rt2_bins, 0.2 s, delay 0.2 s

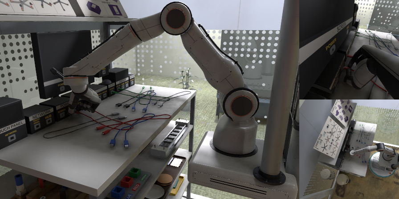R 757 45 14, 49 -2 -87, -3 -100 0, 0, tips 24 52 154, 26 78 157, 10 64 89, -14 61 79, -31 60 72. Base. Camera 2 884 415, 39 -87 -30, -91 -41 -1

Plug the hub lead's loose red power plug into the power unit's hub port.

0 131 128 127 128 118 122 255 128 128 128 128 127 127 128 128 128 128 128 127 127 128 127 128 128 128
